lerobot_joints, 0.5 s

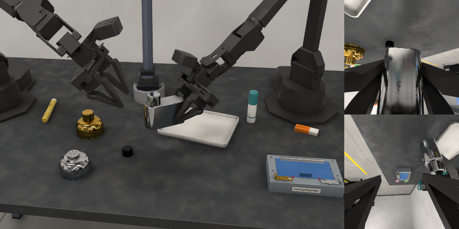R joints 45 18 78 33 55 -53, 381 -15 213, 4 67 -74, -100 6 0, 60. L joints 59 0 130 -85 -1 83, 285 87 104, 38 -67 -64, 88 48 2, 39. Camera 1107 123 602, -86 -4 -52, -4 100 -2
{"right_j1.pos": 45.5, "right_j2.pos": 17.7, "right_j3.pos": 78.4, "right_j4.pos": 32.9, "right_j5.pos": 54.6, "right_j6.pos": -53.4, "right_grip.pos": 90, "left_j1.pos": 59.2, "left_j2.pos": -0.2, "left_j3.pos": 130.2, "left_j4.pos": -85.2, "left_j5.pos": -1.0, "left_j6.pos": 83.0, "left_grip.pos": 60}

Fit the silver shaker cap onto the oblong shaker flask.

{"right_j1.pos": 45.5, "right_j2.pos": 17.7, "right_j3.pos": 78.4, "right_j4.pos": 32.9, "right_j5.pos": 54.6, "right_j6.pos": -53.4, "right_grip.pos": 90, "left_j1.pos": 51.2, "left_j2.pos": -2.8, "left_j3.pos": 133.6, "left_j4.pos": -94.0, "left_j5.pos": -20.0, "left_j6.pos": 75.2, "left_grip.pos": 52}
